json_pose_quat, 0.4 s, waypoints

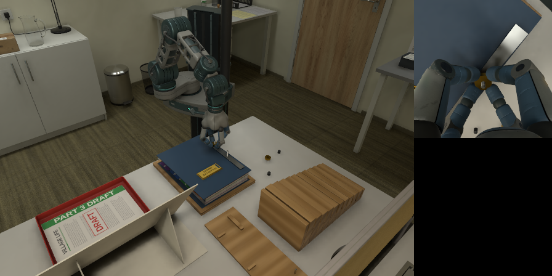R 384 352 840, 0 0 -100, -83 55 0, 19, tips 0 -19 156, 20 0 156, 0 19 156, -19 0 156. Base. Camera 1258 832 1597, -69 -41 -59, -51 86 -1
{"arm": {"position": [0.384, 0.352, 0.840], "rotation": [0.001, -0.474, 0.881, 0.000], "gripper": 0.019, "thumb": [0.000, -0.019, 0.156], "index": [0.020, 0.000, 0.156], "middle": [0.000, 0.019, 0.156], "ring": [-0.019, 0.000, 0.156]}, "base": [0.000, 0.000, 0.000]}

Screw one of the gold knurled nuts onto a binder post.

{"arm": {"position": [0.383, 0.352, 0.839], "rotation": [0.002, -0.046, 0.999, -0.001], "gripper": 0.004, "thumb": [0.000, -0.007, 0.150], "index": [0.000, 0.001, 0.145], "middle": [0.001, -0.001, 0.145], "ring": [0.002, 0.001, 0.145]}}
